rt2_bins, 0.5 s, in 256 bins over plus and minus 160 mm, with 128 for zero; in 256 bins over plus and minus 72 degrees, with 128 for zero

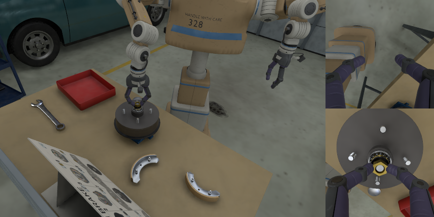R 490 -265 162, 0 0 -100, 30 -95 0, 18, tips 0 -17 146, 0 18 146. L 307 312 258, 0 0 -100, 100 9 0, 50, tips 0 34 145, 0 -33 146. Base. Camera 1176 -108 744, -76 -5 -65, -14 99 8

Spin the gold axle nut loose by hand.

0 127 128 128 128 128 132 221 128 117 132 128 145 135 128 128 128 128 128 128 153 128 128 128 128 128 128 128 128 128
